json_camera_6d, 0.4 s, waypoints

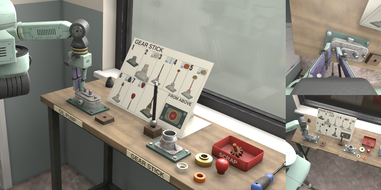R -265 -38 1621, -6 91 40, 85 26 -47, 14. Base. Camera 700, 5 -92 -40
{"arm": {"position": [-0.265, -0.038, 1.621], "rotation": [0.531, -0.316, 0.786, 0.846, 0.258, -0.467], "gripper": 0.014}, "base": [0.000, 0.000, 0.000]}

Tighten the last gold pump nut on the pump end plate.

{"arm": {"position": [-0.265, -0.039, 1.621], "rotation": [-0.373, -0.392, 0.841, 0.926, -0.104, 0.363], "gripper": 0.014}, "base": [0.000, 0.000, 0.000]}
